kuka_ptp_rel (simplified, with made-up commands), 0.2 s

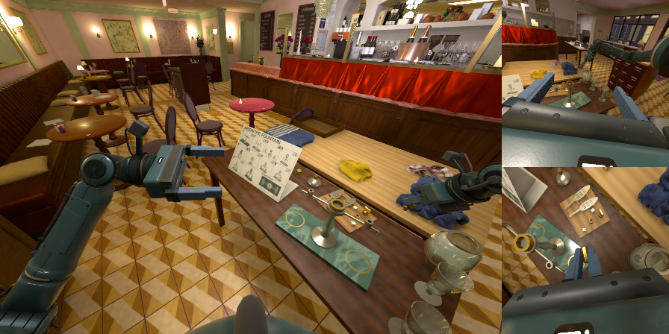R joints 3 70 8 103 -110 74 5, 470 -480 1054, 50 5 -86, 9 -100 0, 11. L joints 27 34 -12 121 108 -64 135, 402 69 1225, 9 -99 -7, -99 -9 -11, 110. Torso joints 495. Base. Head 0 36. Camera 117 0 1439, 81 0 -59, 0 -100 0

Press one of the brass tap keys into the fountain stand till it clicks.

R: PTP_REL {A1 -7.54, A2 -0.74, A3 6.52, A4 7.68, A5 -5.46, A6 2.26, A7 12.06}
R: GRIP(0.0)
